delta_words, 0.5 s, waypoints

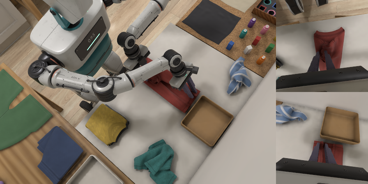R 166 1037 371, 41 87 -29, -59 0 -81, 22. L -54 1026 467, 29 93 -23, 63 0 77, 22. Base. Camera 1065, -9 93 35, 100 10 0

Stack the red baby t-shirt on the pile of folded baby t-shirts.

R left 20 up 6 near 22 tipaway 0 L left 16 up 6 near 21 tipaway 0 B500500500
